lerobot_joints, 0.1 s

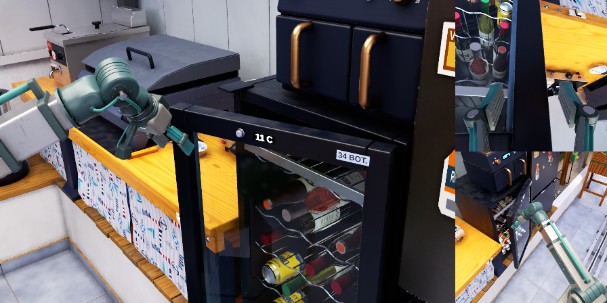R joints 15 112 80 2 24 -82 -37, 662 -72 550, 56 26 -79, -42 91 0, 64. Torso joints 686. Base. Camera 276 -1023 981, 44 80 -41, 87 -49 -5
{"j1.pos": 15.2, "j2.pos": 112.1, "j3.pos": 79.8, "j4.pos": 2.0, "j5.pos": 23.7, "j6.pos": -81.8, "j7.pos": -37.0, "grip.pos": 67, "t1.pos": 685.9, "forward.pos": 0.0, "left.pos": 0.0, "turn_left.pos": 0.0}

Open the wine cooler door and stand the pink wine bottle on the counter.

{"j1.pos": 15.3, "j2.pos": 112.4, "j3.pos": 77.0, "j4.pos": 1.2, "j5.pos": 23.2, "j6.pos": -81.8, "j7.pos": -36.0, "grip.pos": 100, "t1.pos": 685.9, "forward.pos": 0.0, "left.pos": -0.2, "turn_left.pos": 0.0}
